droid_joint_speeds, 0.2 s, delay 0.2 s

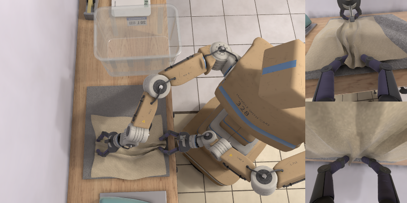R joints 101 23 -124 57 -60 -22 81, 631 -441 22, 50 -49 -72, 70 72 -1, 30, tips 0 -26 146, 0 21 146. L joints 86 -19 -115 79 -13 -44 -155, 419 -234 19, 58 -67 -47, -76 -65 0, 27, tips 0 20 145, 0 -24 147. Torso joints 388. Camera 623 -108 1328, -24 -22 -95, -68 73 0

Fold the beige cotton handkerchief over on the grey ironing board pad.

[0.00, 0.00, 0.00, 0.00, 0.00, 0.00, 0.00, 0.75, 0.000, 0.000, 0.000, 0.000, 0.000, 0.000, 0.01, -0.01, 0.01, 0.00, -0.03, 0.00, 0.00, 0.79, 0.000, 0.000, 0.000, 0.000, 0.000, 0.000, 0.000]
